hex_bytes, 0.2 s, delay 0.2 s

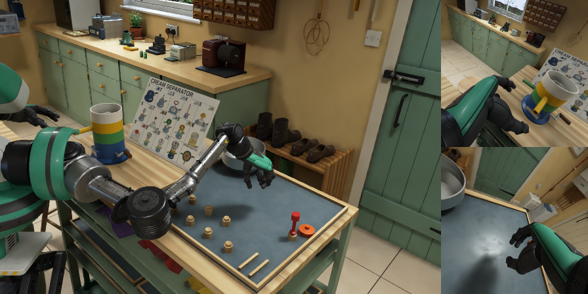R 143 622 975, 0 100 1, 96 -1 27, 28, tips 15 26 124, 24 68 125, 7 68 125, -10 40 66, -22 39 60. L -607 566 1257, 81 58 11, 14 -1 -99, 86, tips 15 4 124, 24 -97 125, 6 -97 126, -10 -41 66, -22 -39 60. Base. Camera 738, 2 45 89, 100 -5 0

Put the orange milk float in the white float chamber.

6759B288A7FB8018D6B4F80080080080080080080080080080080080080080080080080080080080080019C800800800800800800800800800800800800800800800800800800
